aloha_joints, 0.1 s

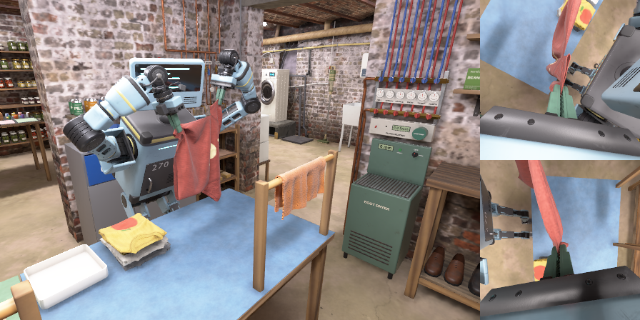R joints 147 37 -67 97 123 -105 -29, 417 -138 1250, 9 30 -95, 97 21 16, 3. L joints 154 36 -60 94 136 -114 14, 334 151 1320, 0 -33 -95, -95 -30 10, 3. Torso joints 385. Base. Camera 1307 -733 1478, -65 69 -32, 73 69 1
[2.692, 0.633, -1.044, 1.634, 2.381, -1.981, 0.237, 0.03, 2.574, 0.649, -1.176, 1.686, 2.143, -1.840, -0.503, 0.03, 0.385, 0.000, 0.000, 0.000]

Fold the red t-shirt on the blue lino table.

[2.686, 0.623, -1.010, 1.632, 2.390, -1.991, 0.167, 0.04, 2.622, 0.691, -1.177, 1.733, 2.237, -1.846, -0.388, 0.00, 0.386, 0.000, 0.000, 0.000]
